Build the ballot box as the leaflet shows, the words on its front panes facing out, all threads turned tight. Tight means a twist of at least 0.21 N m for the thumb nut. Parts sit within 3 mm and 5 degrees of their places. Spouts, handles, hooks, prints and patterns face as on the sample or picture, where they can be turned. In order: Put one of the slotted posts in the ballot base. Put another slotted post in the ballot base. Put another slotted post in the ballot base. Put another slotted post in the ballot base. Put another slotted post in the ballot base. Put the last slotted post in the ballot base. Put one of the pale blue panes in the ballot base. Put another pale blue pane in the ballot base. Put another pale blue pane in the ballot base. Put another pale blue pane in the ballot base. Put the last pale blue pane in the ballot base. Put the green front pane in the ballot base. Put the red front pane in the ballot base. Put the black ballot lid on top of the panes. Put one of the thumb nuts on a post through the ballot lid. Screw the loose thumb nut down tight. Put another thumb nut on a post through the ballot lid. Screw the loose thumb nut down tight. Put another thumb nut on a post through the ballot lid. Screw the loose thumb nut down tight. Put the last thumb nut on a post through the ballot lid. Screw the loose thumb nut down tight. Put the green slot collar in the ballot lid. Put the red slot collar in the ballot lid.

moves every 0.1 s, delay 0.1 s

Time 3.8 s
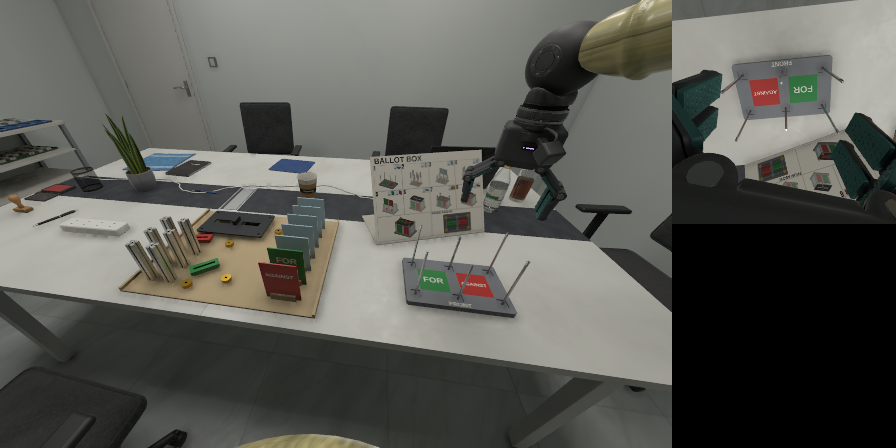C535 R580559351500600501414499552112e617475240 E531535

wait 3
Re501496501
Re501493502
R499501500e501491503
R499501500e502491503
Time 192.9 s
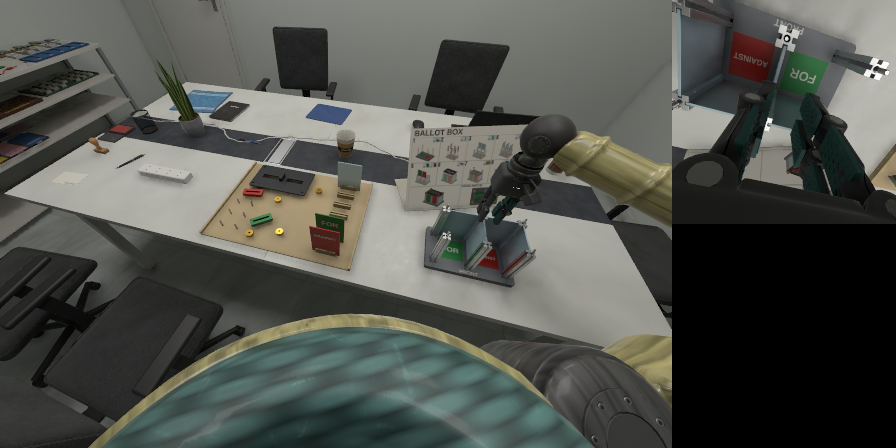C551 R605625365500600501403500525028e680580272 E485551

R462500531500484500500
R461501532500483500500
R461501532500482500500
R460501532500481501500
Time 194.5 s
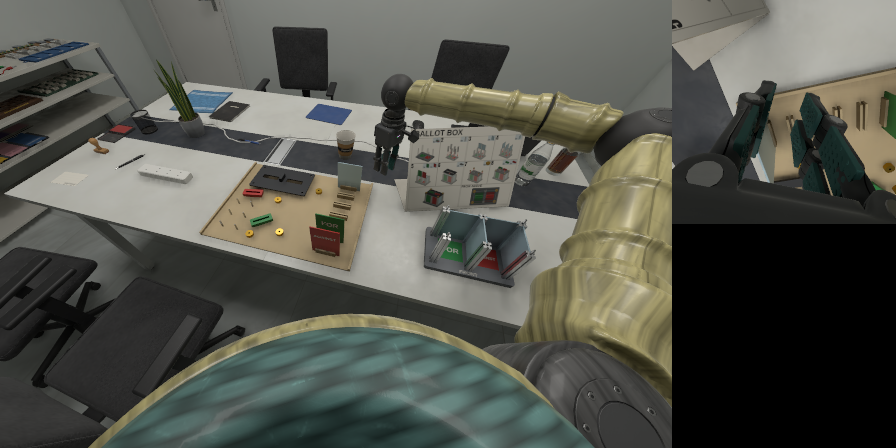C551 R538627421500600499434499425028e634562351 E485551

R462501532501482500500e460498529
R463500531501482500500e461498526
R466501528501483500500e463501523
R473501522501484500500e472501516
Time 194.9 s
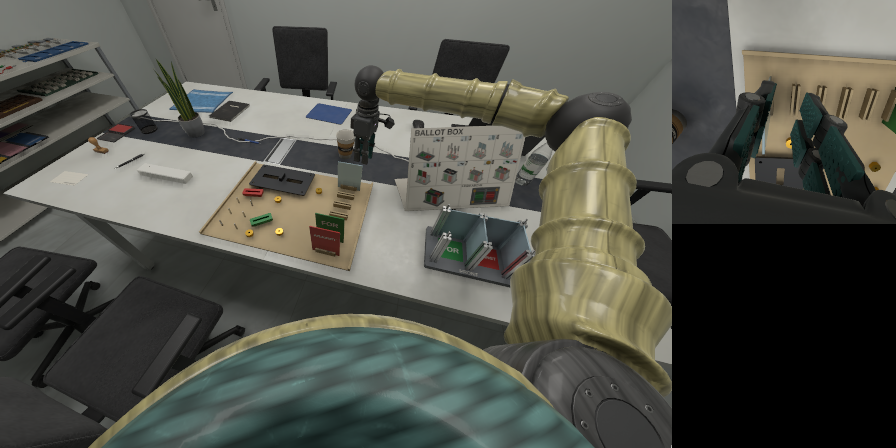C551 R522627435500600499457499410028e617562363 E485551

R481502516501486500500e480503511
R486505513501490501500e485503508
R488510511501493501500e488504506
R492514507501495500500e491507505
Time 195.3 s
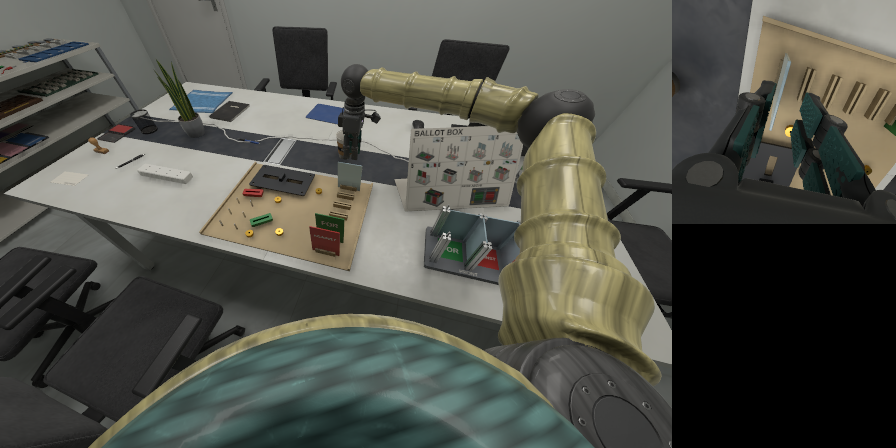C551 R515630441500600500472500404028e608563367 E485551

R497513502500496500500
R499507500
hold
hold
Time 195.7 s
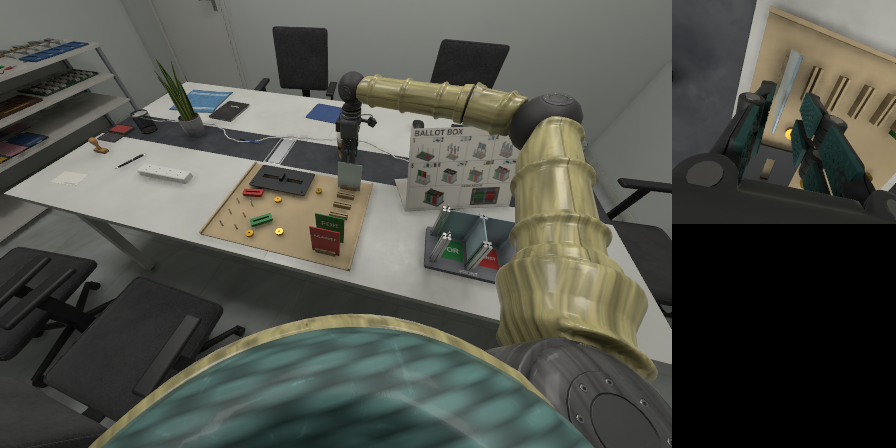C551 R514634442500600499476499403028e607565368 E485551

hold
R501503500
R502508500501501500500
R502515499501503499500
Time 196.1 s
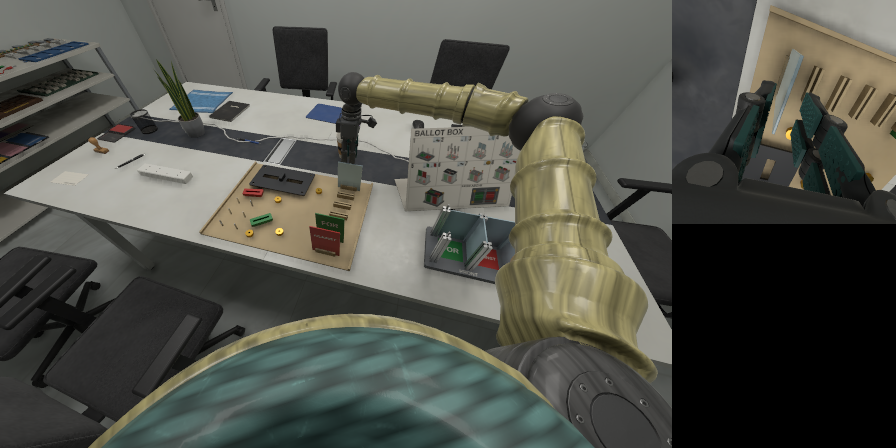C551 R514636442500600500475500403028e607566368 E485551

R502520499500503499500
R501523499500502500500e501511500
R500522500e501513500
R500516500
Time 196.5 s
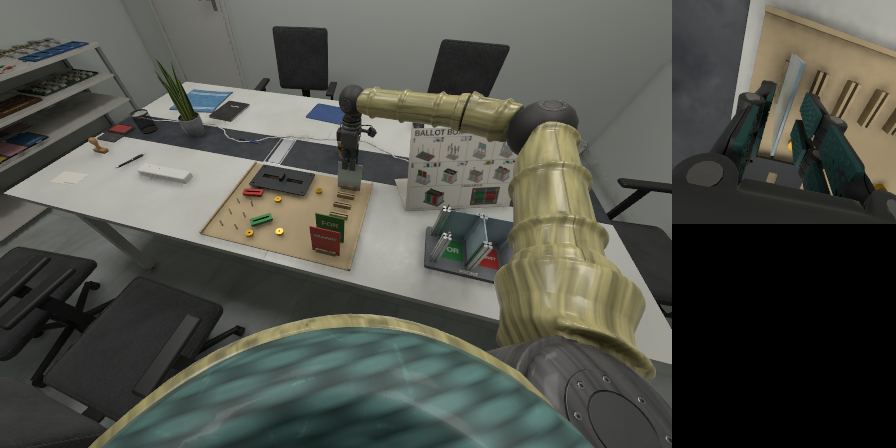C551 R515645442500600500472500404028e607570368 E485551

R500509499
R500504499
hold
hold
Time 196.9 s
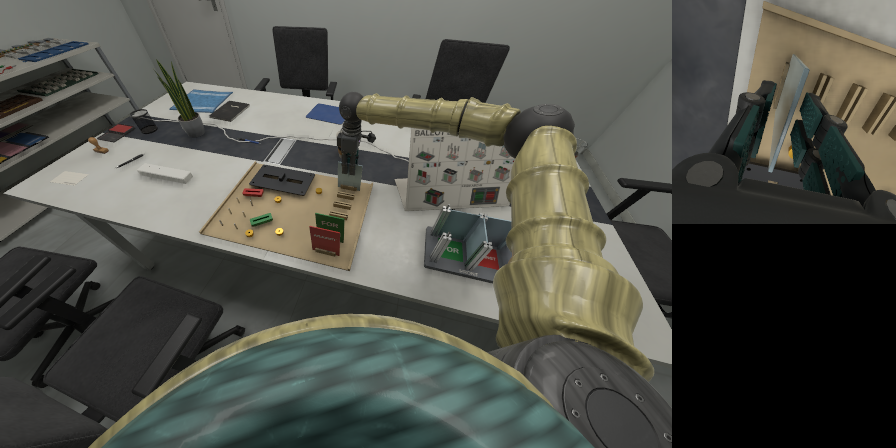C551 R515648442500600500472500404028e607571368 E485551

R499500500500500500472
hold
hold
hold
hold
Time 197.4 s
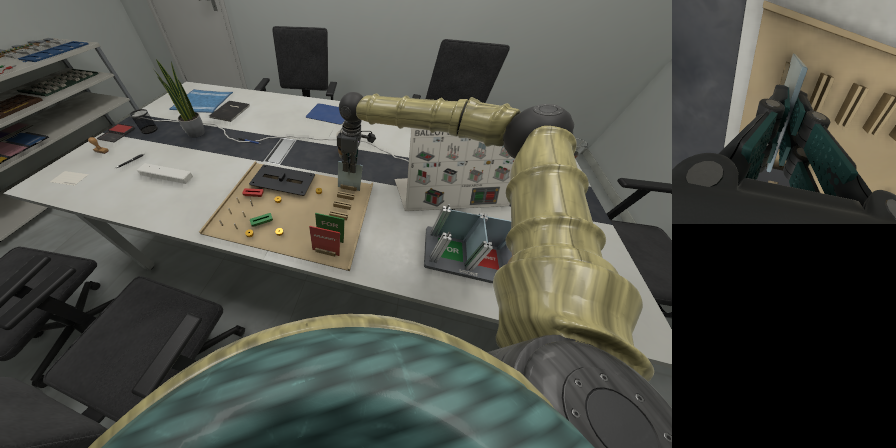C551 R515648442500600500472500404003e607571368 E485551

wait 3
R500496499
R500493499
R500491500
R499491500
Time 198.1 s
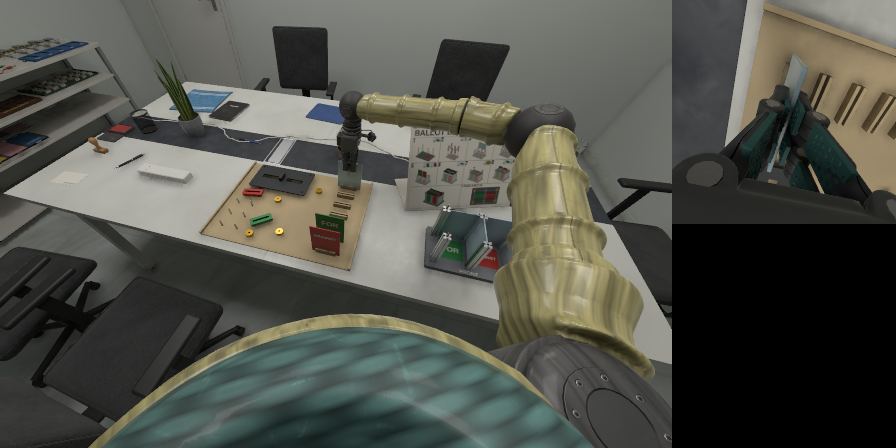C551 R515646442500600500472500404003e607569368 E485551

R499489500
R499485499
R500474499e503492498
R500462500e502487498
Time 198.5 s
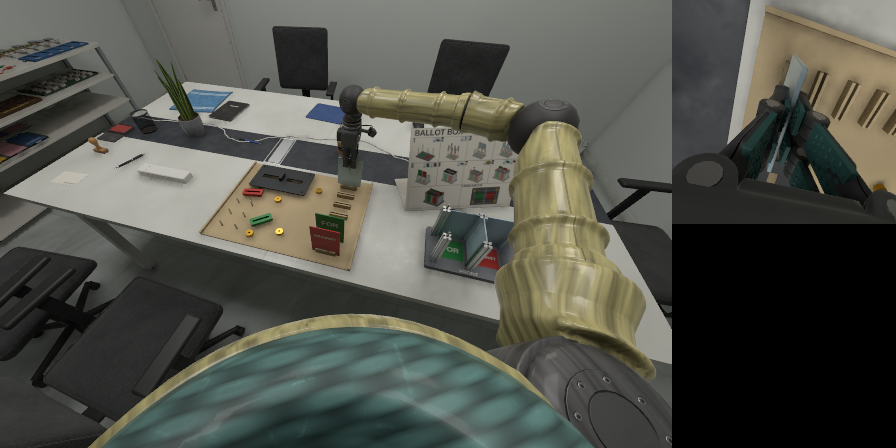C551 R515640442500600500472500404003e608567367 E485551

R500453500e501482498
R500447499e500479498
R503446495e503478496
R508447490e510479492
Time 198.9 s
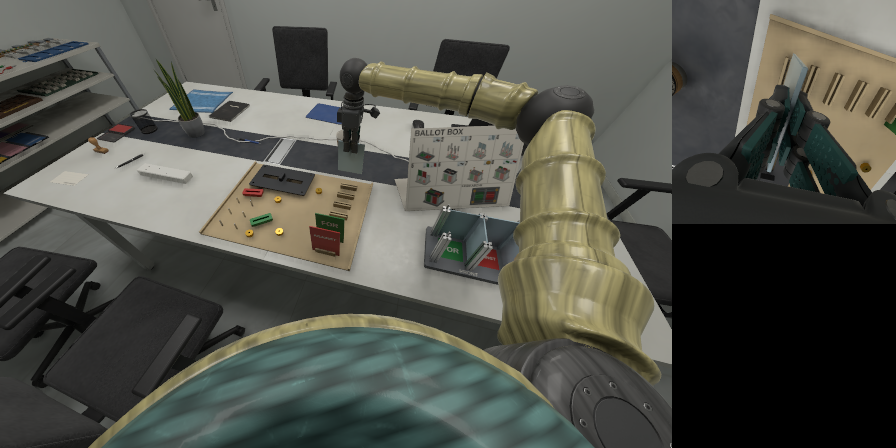C551 R515619441500600500472500404003e609558366 E485551

R516455483500501500500e518482488
R521464478500503500500e525487484
R521476477499509500500
R519487479499515499500
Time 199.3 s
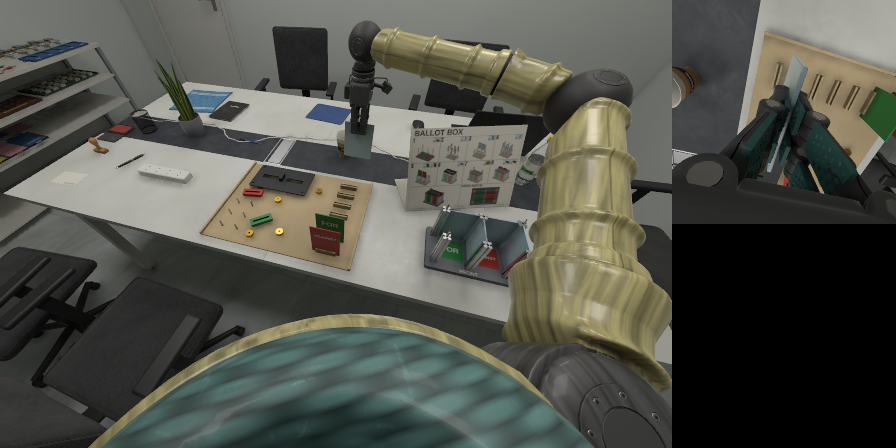C551 R523601434500600501468501405003e619552360 E485551

R518494480499518499500
R519496479500518500500
R522498476500518500500e525503483
R524499474499518500500e527506481
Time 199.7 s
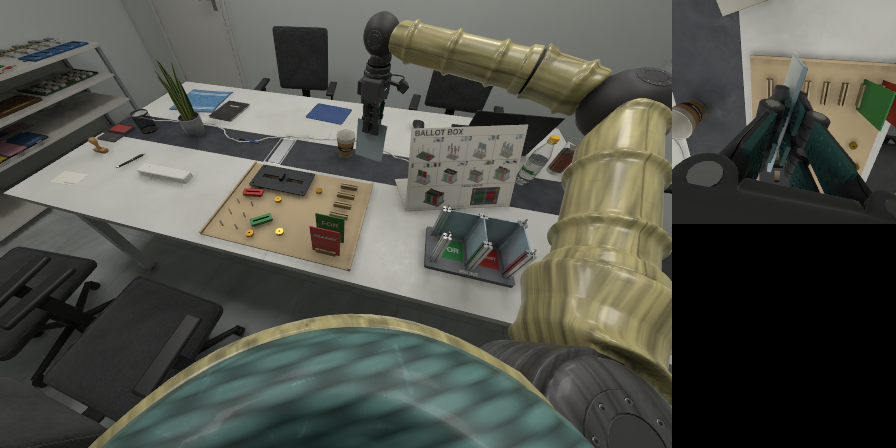C551 R531598424500600501445501417003e629551352 E485551

R525500473499519500500e528506479
R525499473500519499500
R525499472500519499500
R525500472499518500500
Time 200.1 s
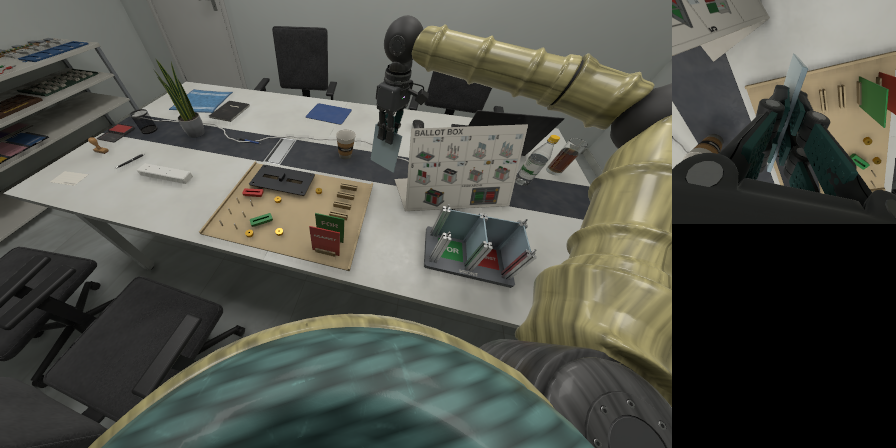C551 R542598412501600501423501436003e641553342 E485551

R525500473499518500500
R525500473499518499500e524508476
R525499473499518499500e524510475
R524499473499519500500
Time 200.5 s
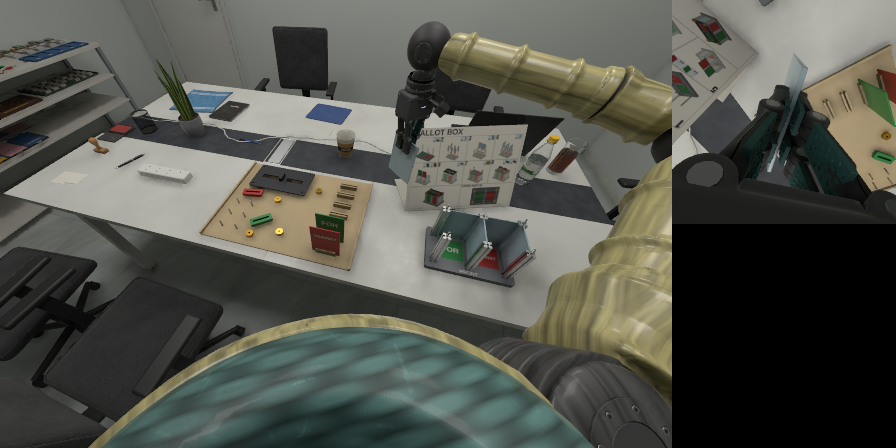C551 R554598400501600501409501459003e652556331 E485551

R524499473500519500500
R525500473500518499500
R525500473499518499500
R525499473499518500500
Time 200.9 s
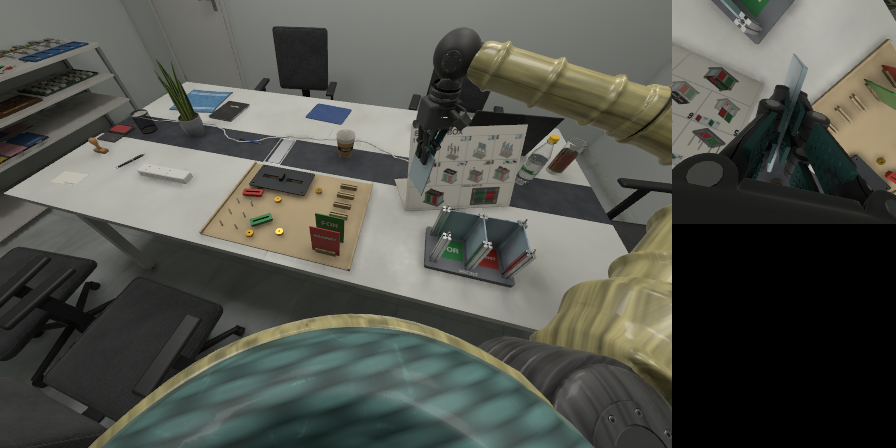C551 R565598389501600501401501487003e662559319 E485551

R525499473499518500500
R525499473500518500500
R525500472500518499500
R525501472499517499500
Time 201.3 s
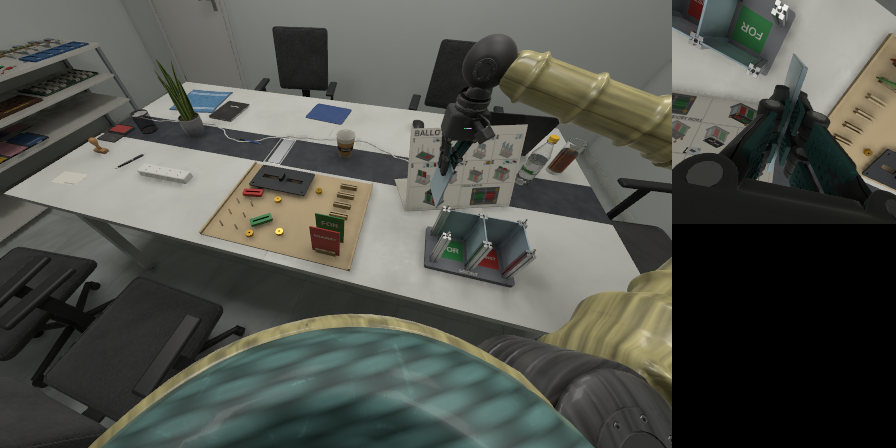C551 R576598377501600500401501515003e670565304 E485551

R522507476499510500500
R516514482499504500500
R509516490
R503513496
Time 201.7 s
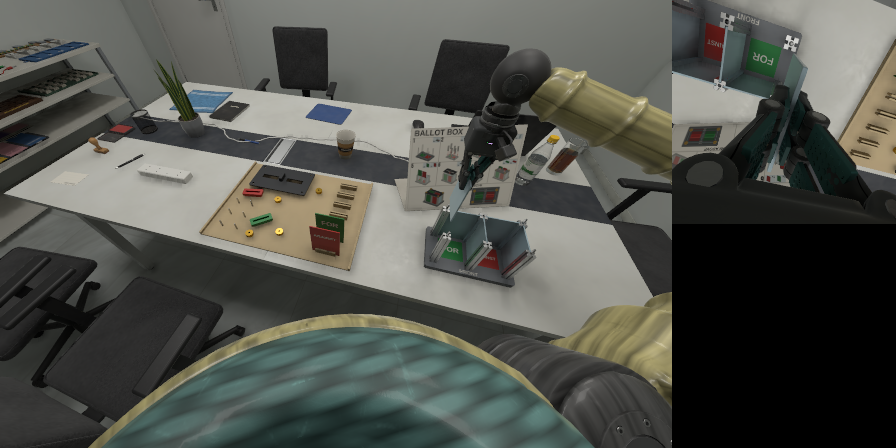C551 R585603367501600499404501528003e675571293 E485551

R500508499
hold
hold
hold
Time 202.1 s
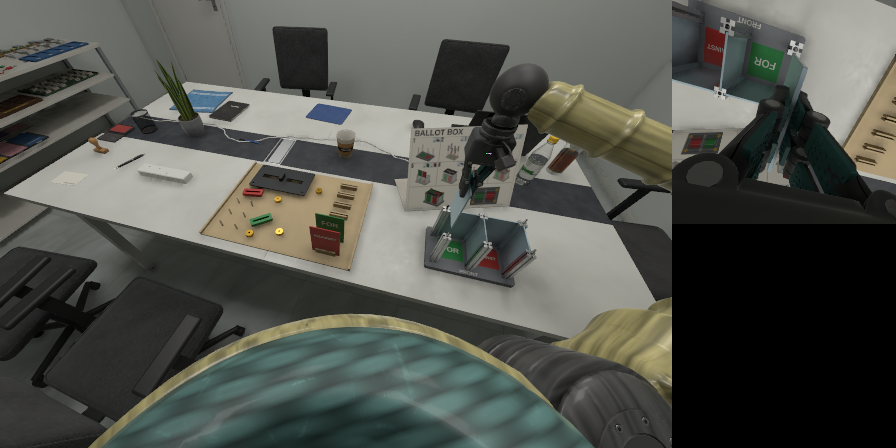C551 R585606367501600499404501528003e675572293 E485551

R499505500501500500500
R499510501
R498513500501500500500
R498513500
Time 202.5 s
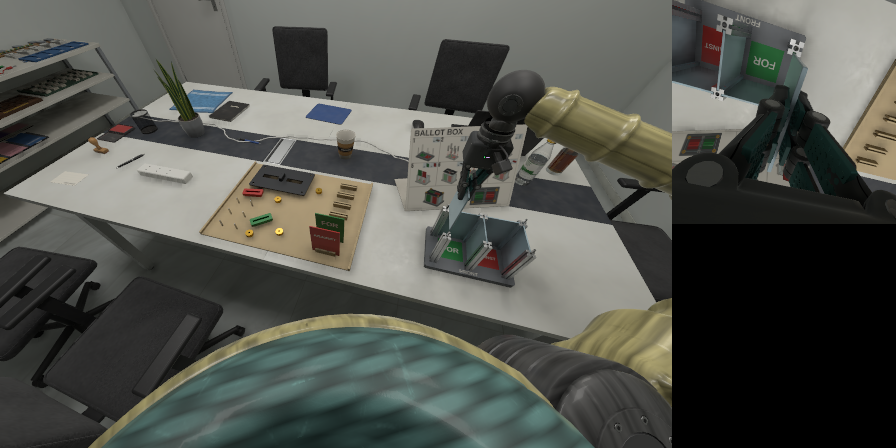C551 R585610367501600500404501528003e675572292 E485551

R499512500501500500500
R499510500
hold
R500501500
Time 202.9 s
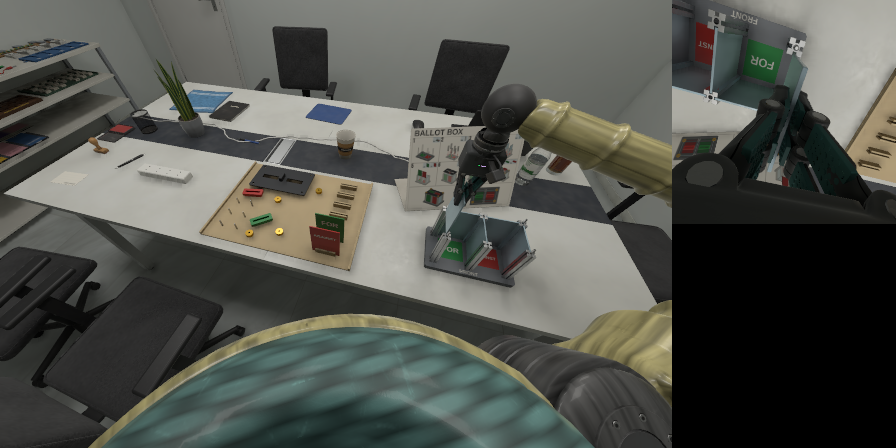C551 R585614367501600501404501528003e676573291 E485551

hold
hold
R499504500
R499511500
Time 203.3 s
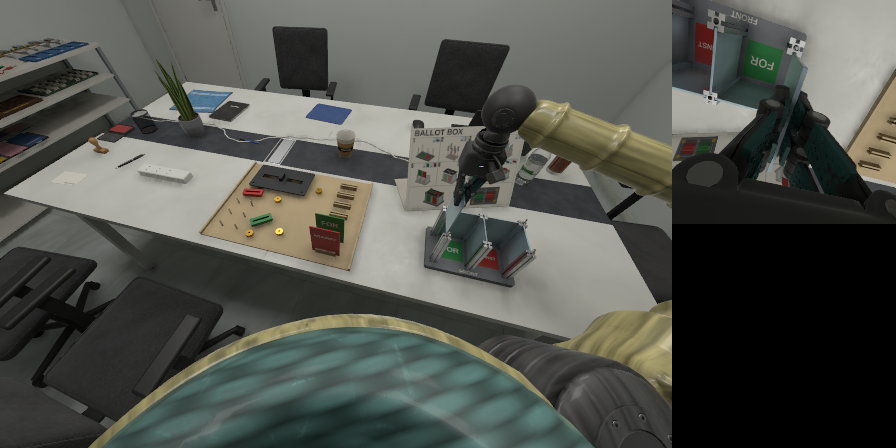C551 R585615367501600501404501528003e676573291 E485551

R500519500
R500524500
R500527500
R500528500
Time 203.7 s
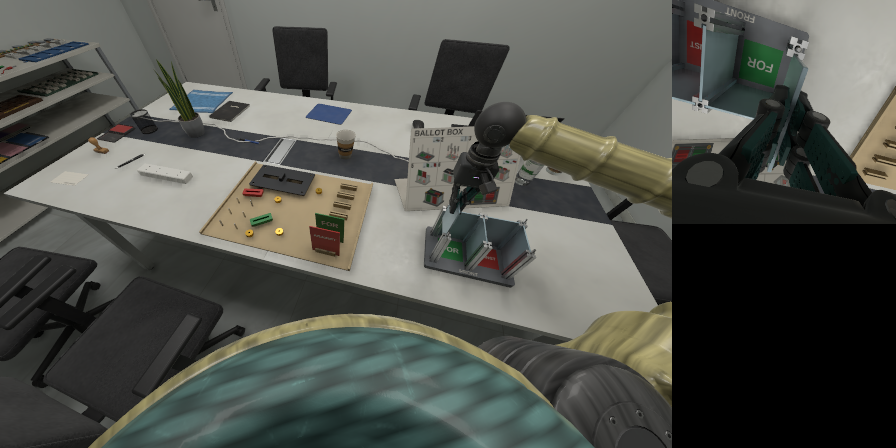C551 R585625367501600501404501528003e676575290 E485551

R500528500
R500527500
R500527500
R499526500
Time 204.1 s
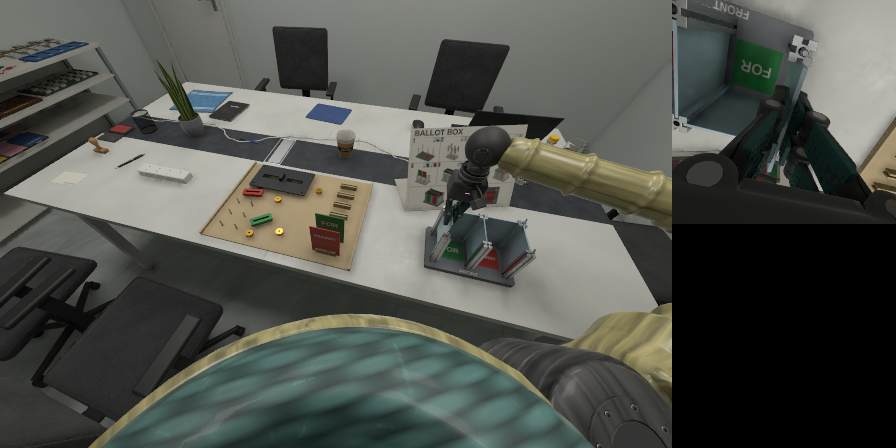C551 R585638367501600501404501528003e676576290 E485551

R499520500
R500513500
R500509500
R500507500
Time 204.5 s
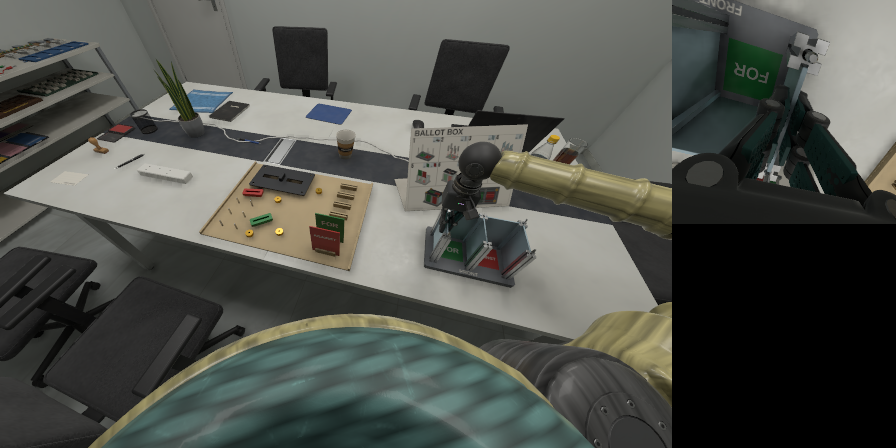C551 R585645367501600501404501528003e676576290 E485551

hold
R499501500
hold
hold
R499500500501500500522
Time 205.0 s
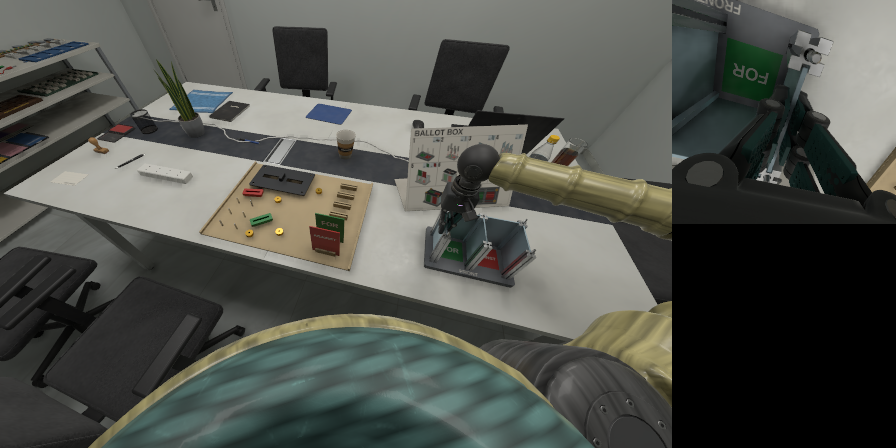C551 R585646367501600500404501528003e676576291 E485551

hold
hold
hold
R500499499
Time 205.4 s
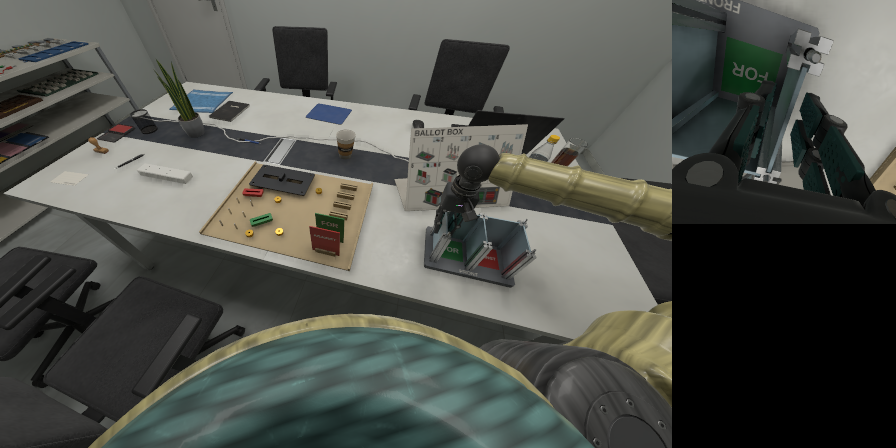C551 R585646367501600501404501528028e676576290 E485551

hold
hold
hold
R499493500
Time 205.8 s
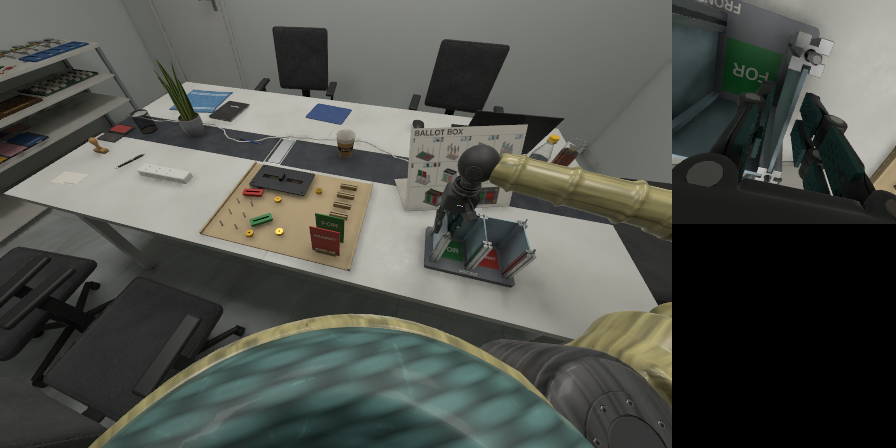C551 R585646367501600501404501528028e676576290 E485551

R499485500
R499473500
R499463500
R496462500
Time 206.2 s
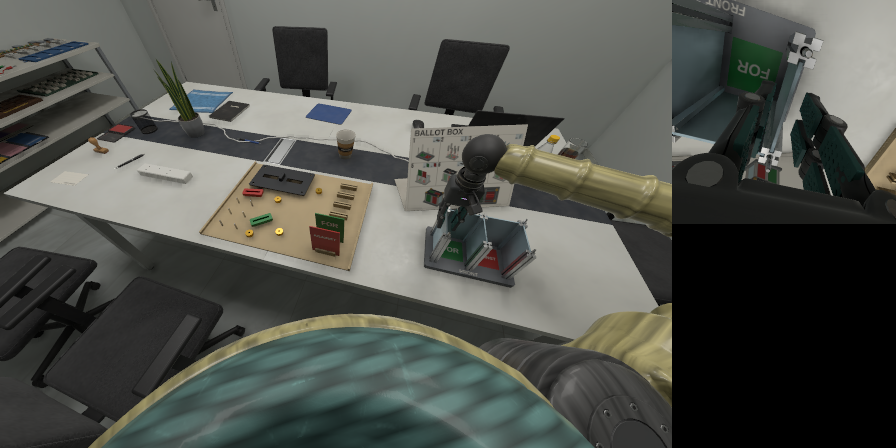C551 R585635367501600501404501528028e676576289 E485551

R490467500500499499500
R478479502499495499500
R467490503499490500500
R463497503500486500500e487489534
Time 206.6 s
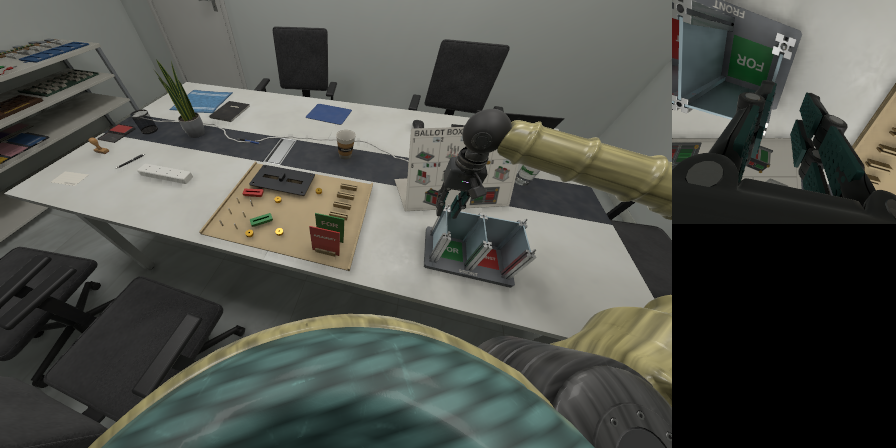C551 R576625368501600501402501521028e673571298 E485551

R463500502500483500500
R464502502500482501500
R464500503500482501500
R463500503500482500500
